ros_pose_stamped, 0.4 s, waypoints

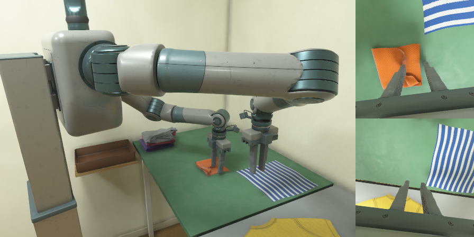R 562 -305 921, 0 0 -100, 98 -17 0, 31. L 580 -63 804, 1 6 -100, -18 -98 -6, 50. Base. Camera -124 -812 1414, 52 79 -33, 83 -55 -3
right_pose: {position: {x: 0.5617, y: -0.3052, z: 0.9214}, orientation: {x: 0.766, y: 0.642, z: 0.000, w: 0.000}}
right_gripper: {position: 0.0314}
left_pose: {position: {x: 0.5803, y: -0.0630, z: 0.8038}, orientation: {x: -0.995, y: 0.090, z: -0.003, w: 0.032}}
left_gripper: {position: 0.0500}
base: {forward: 0.0000, left: 0.0000, turn_left: 0.000}

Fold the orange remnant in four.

right_pose: {position: {x: 0.5617, y: -0.3045, z: 0.9213}, orientation: {x: 0.767, y: 0.642, z: -0.003, w: 0.000}}
left_pose: {position: {x: 0.5788, y: -0.0723, z: 0.8038}, orientation: {x: -0.996, y: 0.090, z: -0.001, w: 0.027}}
base: {forward: -0.0001, left: 0.0000, turn_left: -0.001}
